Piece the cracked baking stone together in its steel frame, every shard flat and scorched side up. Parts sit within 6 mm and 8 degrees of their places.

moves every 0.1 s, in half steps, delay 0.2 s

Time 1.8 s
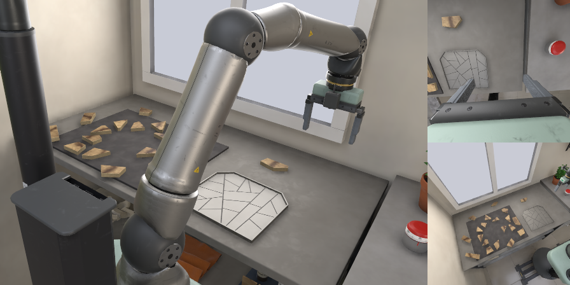C528 R579605467500600500582500443110e510536409

hold
R490500502
R475502504500498500500
R452502510500496500500
R431502515500494500500
R412502519500492500500
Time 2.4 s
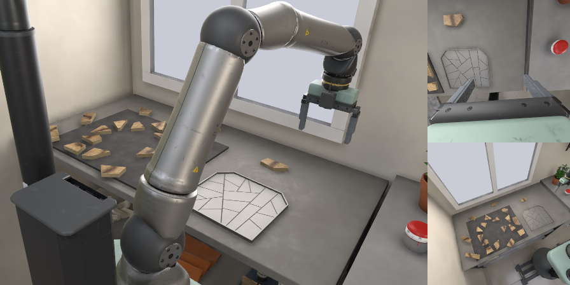C528 R576606467500600500583500444110e508535409

R399504521500490500500
R393504524500490500500
R392504523499492501500
R399504521499492501500
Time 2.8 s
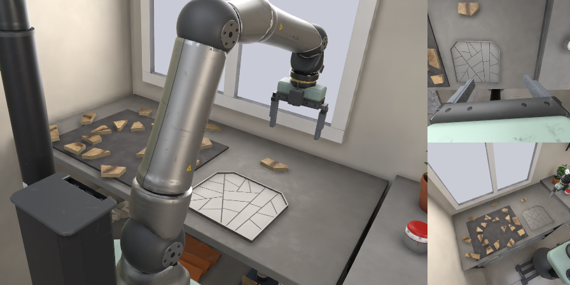C528 R556606472500600500586500449110e499532404

R407504521500492500500
R420504519500492500500
R434502513501494501500
R454502509500496503500
